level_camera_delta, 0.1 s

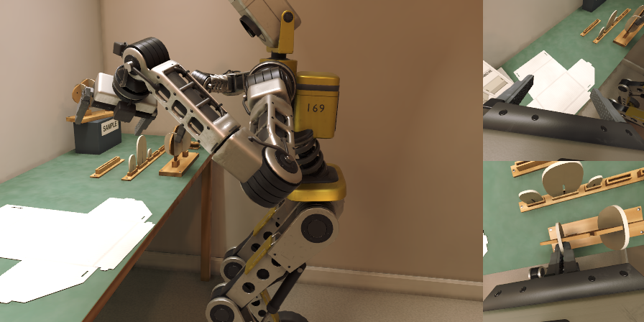R -203 320 1363, -34 94 4, 12 0 99, 4. L -264 167 826, -50 65 57, 85 27 45, 110. Base. Camera 443, 1 28 96, 100 -4 0

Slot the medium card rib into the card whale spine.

R500501500501500500516 L500500500 B500500500
